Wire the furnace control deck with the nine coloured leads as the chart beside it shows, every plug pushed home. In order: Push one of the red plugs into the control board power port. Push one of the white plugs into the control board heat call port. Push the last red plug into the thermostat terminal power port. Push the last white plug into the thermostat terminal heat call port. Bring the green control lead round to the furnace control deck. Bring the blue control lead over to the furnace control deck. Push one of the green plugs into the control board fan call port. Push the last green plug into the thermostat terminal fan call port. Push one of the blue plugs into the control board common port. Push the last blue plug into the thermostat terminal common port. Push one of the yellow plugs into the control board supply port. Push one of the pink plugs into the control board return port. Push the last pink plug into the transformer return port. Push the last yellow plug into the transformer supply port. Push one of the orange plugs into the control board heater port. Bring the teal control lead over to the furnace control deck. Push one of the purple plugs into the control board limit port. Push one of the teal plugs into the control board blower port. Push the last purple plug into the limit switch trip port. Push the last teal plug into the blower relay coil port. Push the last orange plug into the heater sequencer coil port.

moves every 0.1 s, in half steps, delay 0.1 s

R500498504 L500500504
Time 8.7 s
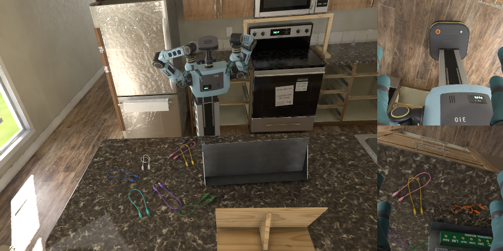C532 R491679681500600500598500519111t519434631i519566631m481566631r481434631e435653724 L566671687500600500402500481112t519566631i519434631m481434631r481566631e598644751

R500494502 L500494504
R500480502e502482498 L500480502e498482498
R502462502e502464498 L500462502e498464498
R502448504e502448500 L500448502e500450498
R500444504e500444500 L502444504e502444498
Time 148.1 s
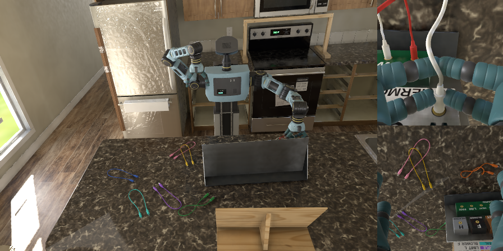C532 R500668643500600500600500493111t519434631i519566631m481566631r481434631e456642697 L634738571499600496600501502000t519504606i519495606m481489607r481510607e644700647

Lt500489491r500482484
hold
L499500494
L500504502i500517485m500516486r500484486
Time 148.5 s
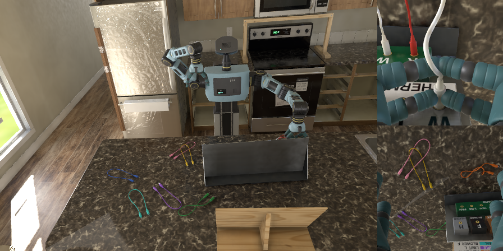C532 R500668642500600500600500493111t519434631i519566631m481566631r481434631e456642697 L634738569500600495600501502000t519504606i519495606m481491606r481509606e641699646

L499504506i500517484m500517485
L499504508r500483485
L499504508
hold
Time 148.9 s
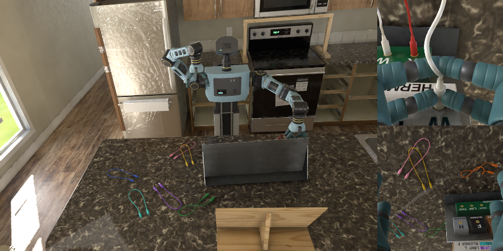C532 R500668641500600500600500493111t519434631i519566631m481566631r481434631e456642697 L634738569500600495600500502000t519504607i519495607m481491606r481509606e643699646

hold
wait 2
E493498
E472492
E441484
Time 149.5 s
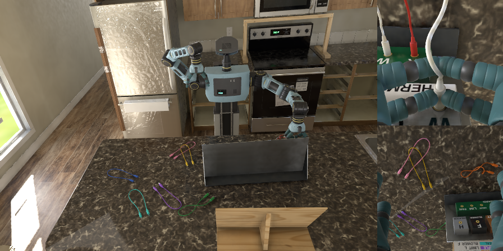C532 R500668641500600500600500493111t519434631i519566631m481566631r481434631e456642697 L634738569499600495600501502000t519504607i519495607m481491606r481509606e644700647

E408475
E380467
E362462
E355460
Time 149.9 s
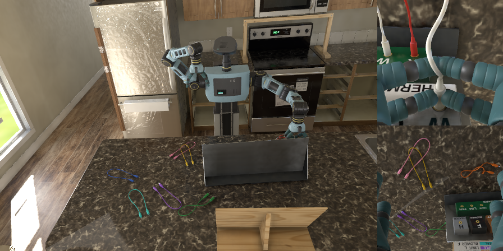C532 R500668641500600500600500493111t519434631i519566631m481566631r481434631e456642698 L634738569499600495600501502000t519504607i519495607m481491606r481509606e644700647

E361462
E380467
E409475
E444485
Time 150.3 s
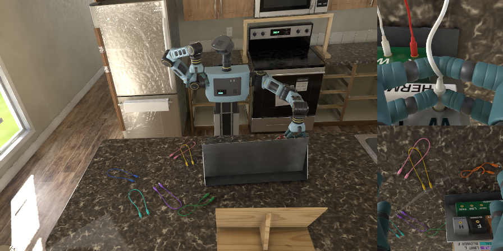C532 R500668642500600500600500493111t519434631i519566631m481566631r481434631e456642698 L634738569499600495600501502000t519504607i519495607m481491606r481509606e644700647

hold
hold
hold
hold
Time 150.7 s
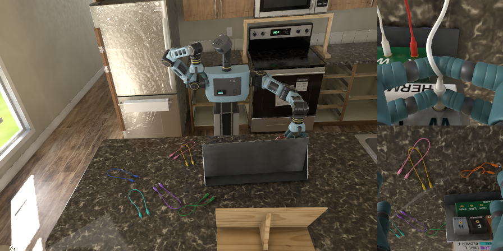C532 R500668642500600500600500493111t519434631i519566631m481566631r481434631e456642698 L634738569499600495600501502000t519504607i519495607m481491606r481509606e644700647

hold
hold
L499498504500500500500
hold
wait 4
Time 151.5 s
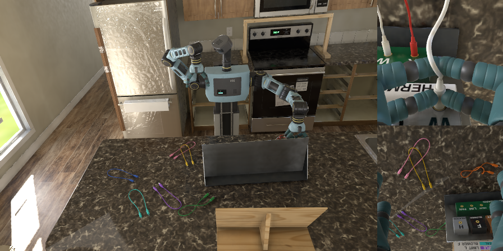C532 R500668642500600500600500493111t519434631i519566631m481566631r481434631e456642698 L634738569499600495600501502000t519504607i519495607m481491606r481509606e643700647

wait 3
Lt500491492i500515486m500514487r500485487
Lt500502499i500502496m500504496r500497496
Lt500513503i500486503m500489503r500511503
Lt500517503i500479503m500484504r500517504
Lt500521503i500481504m500482504r500518504
Lt500512502m500489503r500512503
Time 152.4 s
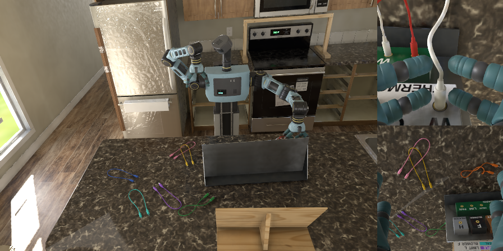C532 R500668642500600500600500493111t519434631i519566631m481566631r481434631e456642698 L634738569499600495600501502019t519517609i519482609m481481609r481519609e643700647

Lm500496501r500504501
hold
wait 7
L499502504
hold
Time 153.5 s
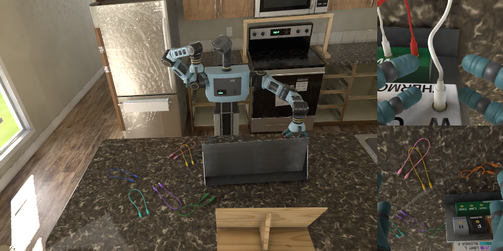C532 R500668642500600500600500493111t519434631i519566631m481566631r481434631e456642698 L634738569499600495600501502036t519526611i519474610m481474610r481526610e643700647

L500502506
L500496506
L500488511
L501472522
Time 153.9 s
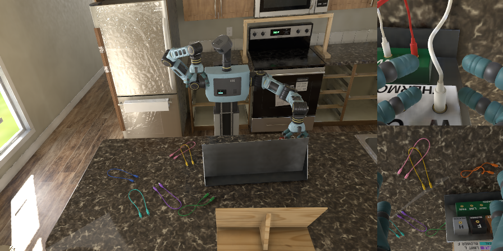C532 R500668642500600500600500493111t519434631i519566631m481566631r481434631e456642698 L634738570499600495600501502036t519526611i519474610m481474610r481526610e644700647

L505454535502500501500
L517444542502502501500
L539440541504506499500
L565448527506508500500
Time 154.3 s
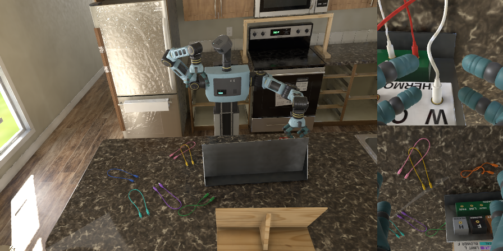C532 R500668642500600500600500493111t519434631i519566631m481566631r481434631e456642698 L635732574499600496600501501036t519526611i519474610m481474610r481526610e648699649

L587464507507510498500
L592480492507510498500
L579490487505510498500
L555494489
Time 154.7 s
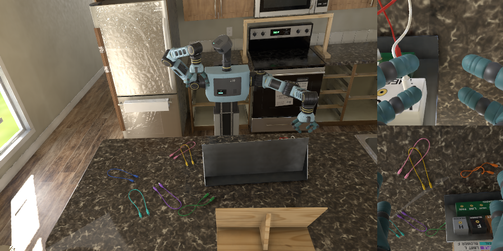C532 R500668642500600500600500493111t519434631i519566631m481566631r481434631e456642697 L648726575499600499600501496036t519526611i519474610m481474610r481526610e648695649

L531496496
L513498500501502498500
L504498501
hold
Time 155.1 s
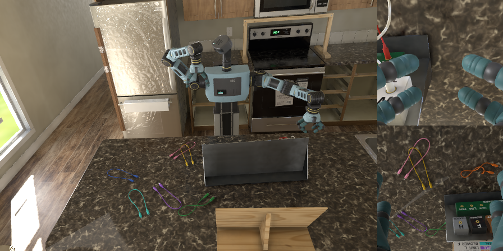C532 R500668642500600500600500493111t519434631i519566631m481566631r481434631e456642698 L654726574500600501600500493036t519526611i519474610m481474610r481526610e645691647

hold
hold
hold
B500499500
L498498506 B499494502
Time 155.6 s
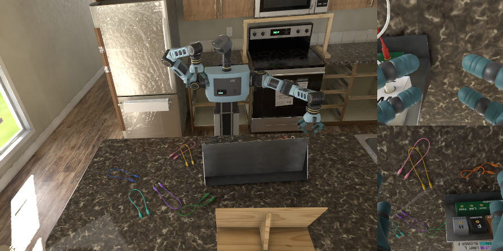C532 R500668641500600500600500493111t519434631i519566631m481566631r481434631e456642698 L654726574500600501600500493036t519526611i519474610m481474610r481526610e644690647

B497487504
B496480505
B495474506
B494468508
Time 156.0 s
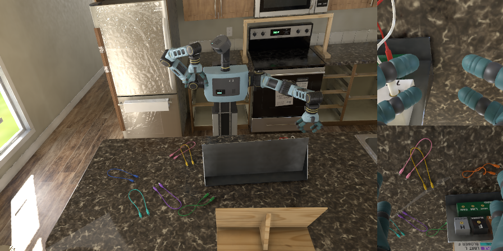C532 R497668642500600500600500494111t519434631i519566631m481566631r481434631e451643698 L651726576500600501600500494036t519526611i519474610m481474610r481526610e640691649

B492462510
B491456511
B490451512
B490447514
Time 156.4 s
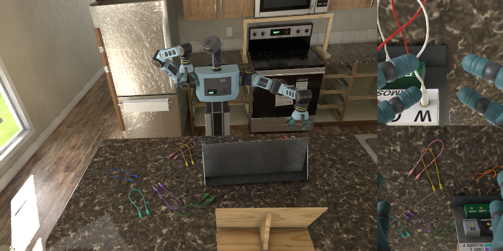C532 R483668645500600500600500497111t519434631i519566631m481566631r481434631e436643699 L639726583500600501600500497036t519526611i519474610m481474610r481526610e626691656

B489443515
B489439516
B488436516
B487434517
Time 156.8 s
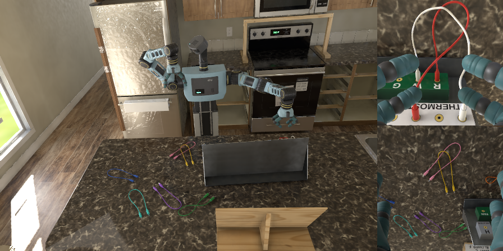C532 R462668648500600500600500502111t519434631i519566631m481566631r481434631e413642700 L621726593500600501600500502036t519526611i519474610m481474610r481526610e605691665

B487433517
B487432518
B487431518
B487431518
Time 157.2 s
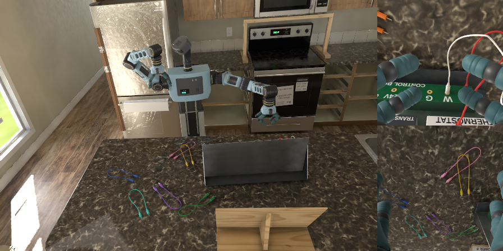C532 R437668651500600500600500507111t519434631i519566631m481566631r481434631e386642700 L599726604500600501600500507036t519526611i519474610m481474610r481526610e579691675

B488432517
B488434517
B488437516
B488440515
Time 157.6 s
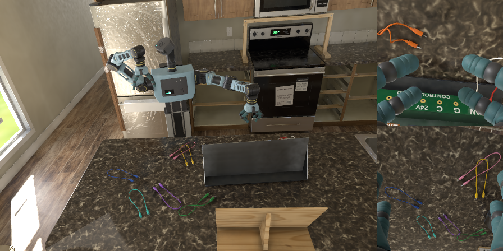C532 R411668651500600500599500512111t519434631i519566631m481566631r481434631e358642698 L575726614500600501599500512036t519526611i519474610m481474610r481526610e552691684

B489444514
B490448514
B491453512
B492458511
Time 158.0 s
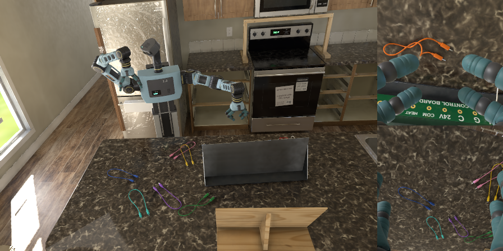C532 R390668651500600500599500517111t519434631i519566631m481566631r481434631e335642695 L556725621500600501599500517036t519526611i519474610m481474610r481526610e530691690

B493463510
B494469508
B495475506
B496482505
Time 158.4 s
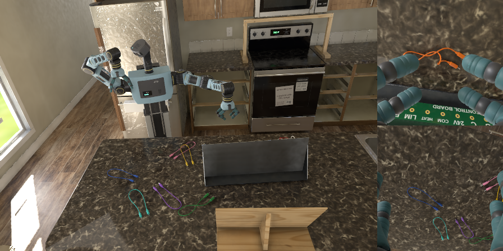C532 R376669650500600500598500520111t519434631i519566631m481566631r481434631e320642693 L542726625500600501598500520036t519526611i519474610m481474610r481526610e514691693

B497488503
hold
B499496503
B498490508
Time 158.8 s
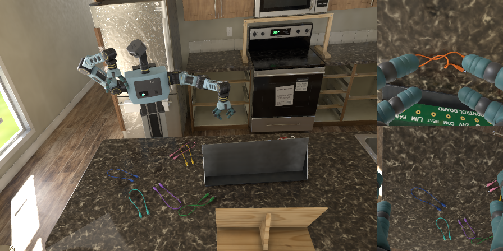C532 R371668650500600500598500521111t519434631i519566631m481566631r481434631e314642692 L538725627500600501598500521036t519526611i519474610m481474610r481526610e509691695

B495481514
B493474519
B492466524
B490459529
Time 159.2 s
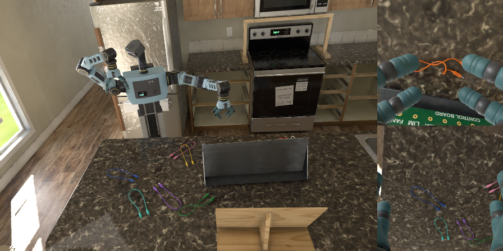C532 R369668649500600500597500524111t519434631i519566631m481566631r481434631e309643689 L537726632499600501597500524036t519526611i519474610m481474610r481526610e504691699

B489453535
B488447539
B487442542
B486439544
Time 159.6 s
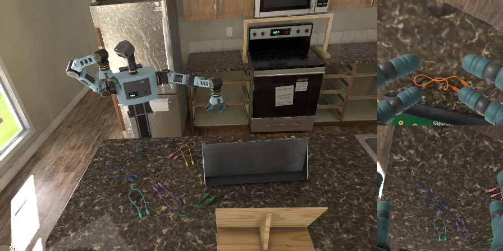C532 R358668647500600500594500534111t519434631i519566631m481566631r481434631e295642680 L526726647500600501594500534036t519526611i519474610m481474610r481526610e487691710

B486436546
B485434548
B485433549
B485433548
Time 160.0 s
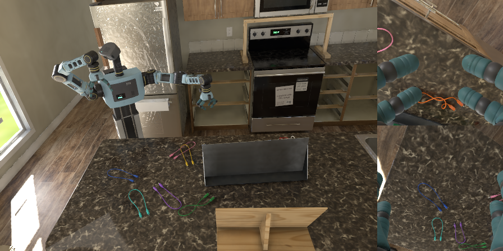C532 R344668641500600500588500547111t519434631i519566631m481566631r481434631e277642665 L511726665500600500588500547036t519526611i519474610m481474610r481526610e464691722

B486434547
B486437546
B487440544
B487444541
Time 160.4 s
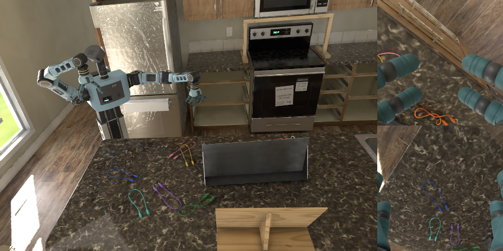C532 R330668633500600500581500559111t519434631i519566631m481566631r481434631e261642648 L492726681500600501581500559036t519526611i519474610m481474610r481526610e437691731

B488449537
B489455533
B491461528
B492468523
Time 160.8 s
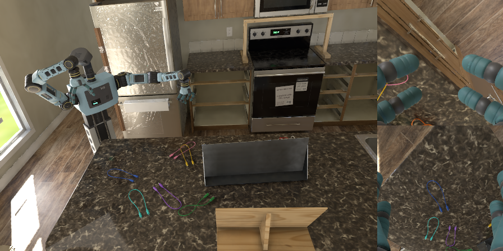C532 R321668626500600500573500568111t519434631i519566631m481566631r481434631e250642632 L476725692500600501573500568036t519526611i519474610m481474610r481526610e416691735

B494476518
B496484512
B498492506
B499496503
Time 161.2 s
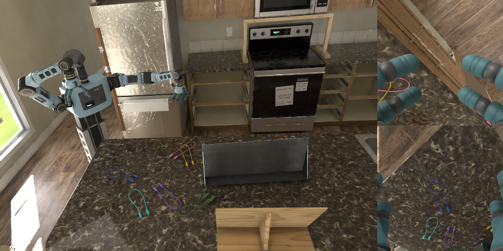C532 R316669621500600500569500572111t519434631i519566631m481566631r481434631e246642624 L467725696500600501569500572036t519526611i519474610m481474610r481526610e405691736

B500493505
B499485511
B498476517
B498469522
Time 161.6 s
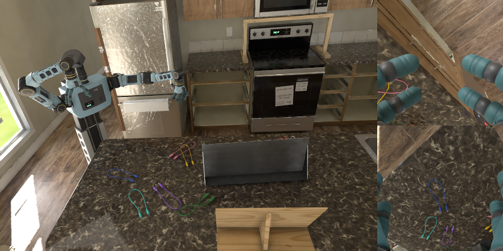C532 R317668621499600500568501574111t519434631i519566631m481566631r481434631e245642621 L466726699499600500568501574036t519526611i519474610m481474610r481526610e402691736

B498462526
B497455531
B497450535
B497446539
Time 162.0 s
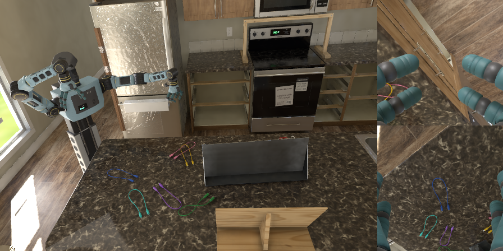C532 R312668612500600500562500579111t519434631i519566631m481566631r481434631e241643607 L455726701499600500562500579036t519526611i519474610m481474610r481526610e389691734

B497441542
B497438544
B497436546
B497434547
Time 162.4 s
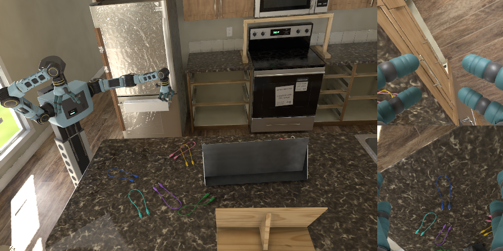C532 R307668598500600500551500586111t519434631i519566631m481566631r481434631e237642584 L438726705499600500551500586036t519526611i519474610m481474610r481526610e368691729

B497433547
B497434547
B497435546
B497438544
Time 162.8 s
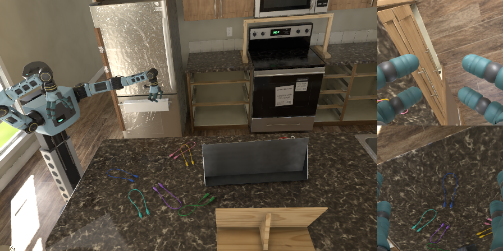C532 R304668582500600500538500592111t519434631i519566631m481566631r481434631e237642558 L418726706499600500538500592036t519526611i519474610m481474610r481526610e345691720

B497441541
B498445539
B498450536
B497456531
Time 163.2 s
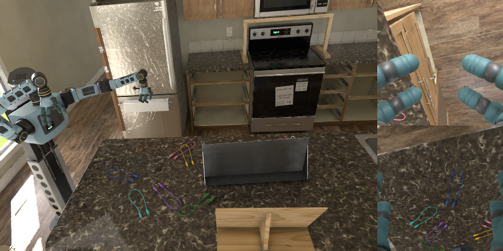C532 R303668566500600500526500596111t519434631i519566631m481566631r481434631e240642535 L400726704499600500526500596036t519526611i519474610m481474610r481526610e326691709

B497463526
B498470522
B499477517
B499484511
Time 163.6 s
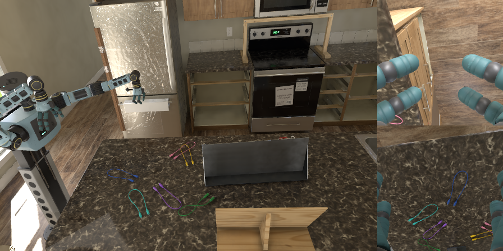C532 R304668556500600500518500598111t519434631i519566631m481566631r481434631e243642520 L389725702499600500518500598036t519526611i519474610m481474610r481526610e315691701

B499492506
hold
hold
hold
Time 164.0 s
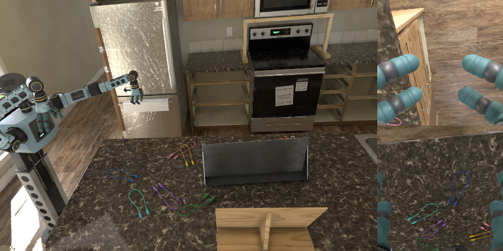C532 R304669554500600500516500599111t519434631i519566631m481566631r481434631e244642516 L386726701499600500516500599036t519526611i519474610m481474610r481526610e312691699

hold
hold
hold
E510501
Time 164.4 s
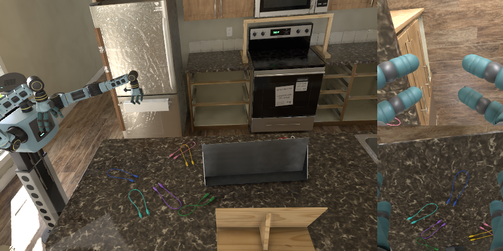C532 R304668555500600500516500599111t519434631i519566631m481566631r481434631e244642516 L386726702499600500516500599036t519526611i519474610m481474610r481526610e312691699

E534506
E567512
E598518
E619521
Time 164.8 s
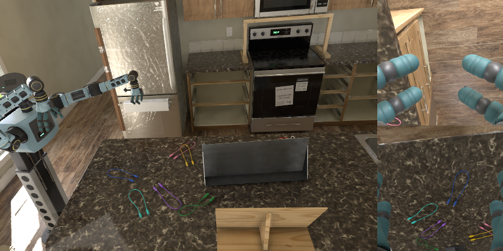C532 R304668555500600500516500599111t519434631i519566631m481566631r481434631e244642516 L386726702499600500516500599036t519526611i519474610m481474610r481526610e312691699

E625522
E614521
E588516
E553510
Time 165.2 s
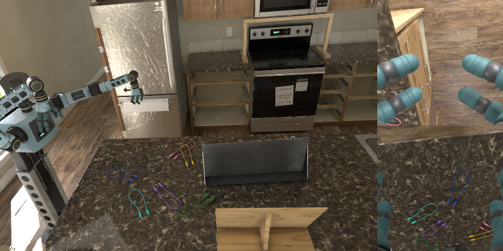C532 R304668555500600500516500599111t519434631i519566631m481566631r481434631e244642516 L386726702499600500516500599036t519526611i519474610m481474610r481526610e312691699

hold
hold
hold
hold
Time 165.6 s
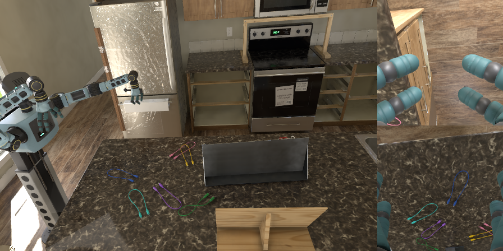C532 R304668555500600500516500599111t519434631i519566631m481566631r481434631e244642516 L386726702499600500516500599036t519526611i519474610m481474610r481526610e312691699

hold
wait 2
B500496503
B501490507
B501484512
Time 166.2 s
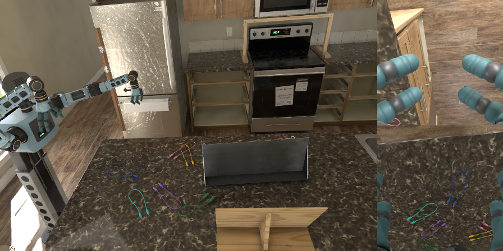C532 R305668555500600500515500599111t519434631i519566631m481566631r481434631e245642516 L385726703499600500515500599036t519526611i519474610m481474610r481526610e312691699

B501478517
B502472521
B503466525
B503461530
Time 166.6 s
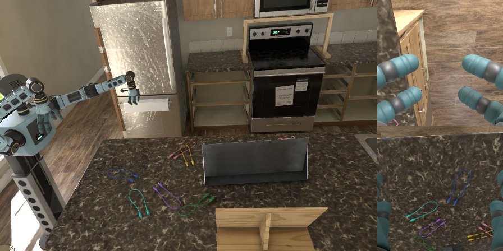C532 R307668549500600500510500600111t519434631i519566631m481566631r481434631e249643508 L379726700499600500510500600036t519526611i519474610m481474610r481526610e307691694

B503456534
B504451537
B504446540
B505442543
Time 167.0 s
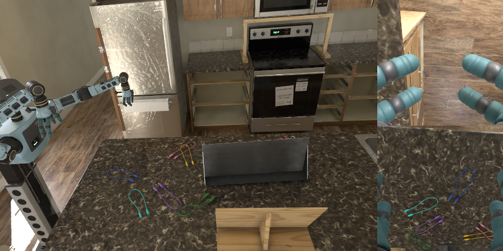C532 R312668538500600500499500600111t519434631i519566631m481566631r481434631e259642492 L368726697499600500499500600036t519526611i519474610m481474610r481526610e298691683

B506439546
B506437548
B506435550
B506433551
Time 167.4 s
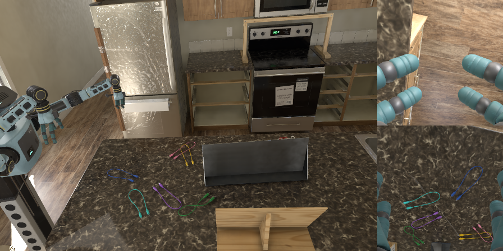C532 R322668524500600500485500599111t519434631i519566631m481566631r481434631e275642472 L355726689499600500485500599036t519526611i519474610m481474610r481526610e287691666

B506432552
B507431552
B507431551
B506432551
